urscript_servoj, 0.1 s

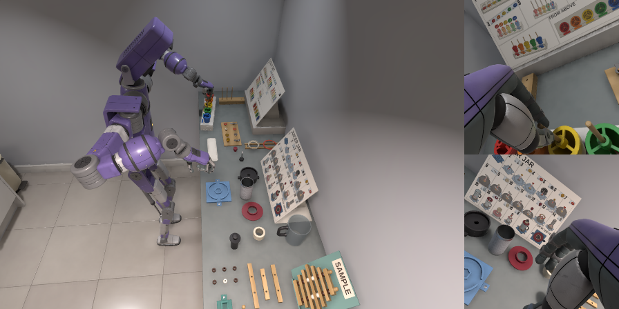R joints 92 111 -70 133 -93 66 -154, 292 -391 1192, 0 1 -100, 100 0 0, 56, tips 15 11 124, 24 82 125, 6 82 126, -10 40 66. L joints 68 94 -86 127 34 -52 76, 357 398 1013, 5 2 -100, -94 -33 -5, 0, tips 15 -36 124, 16 -55 126, 6 -44 71, -10 -40 64. Torso joints 541. Base. Camera 310 -1147 2070, 10 69 -72, 99 -10 4
servoj([1.6011, 1.9420, -1.2133, 2.3287, -1.6205, 1.1518, -2.6932]) # right
rq_move(107) # right
set_thumb([0.015, 0.011, 0.124]) # right
set_index([0.024, 0.082, 0.125]) # right
set_middle([0.006, 0.082, 0.126]) # right
set_ring([-0.010, 0.040, 0.066]) # right
servoj([1.1909, 1.6399, -1.5018, 2.2123, 0.6016, -0.9073, 1.3335]) # left
rq_move(255) # left
set_thumb([0.015, -0.036, 0.124]) # left
set_index([0.016, -0.055, 0.126]) # left
set_middle([0.006, -0.044, 0.071]) # left
set_ring([-0.010, -0.040, 0.064]) # left
set_torso([0.541])
set_base([0.000, 0.000, 0.0000])

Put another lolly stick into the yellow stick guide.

set_ring([-0.010, 0.040, 0.065]) # right
servoj([1.1924, 1.6414, -1.5000, 2.2138, 0.6051, -0.9086, 1.3309]) # left
set_index([0.016, -0.057, 0.126]) # left
set_middle([0.006, -0.044, 0.072]) # left
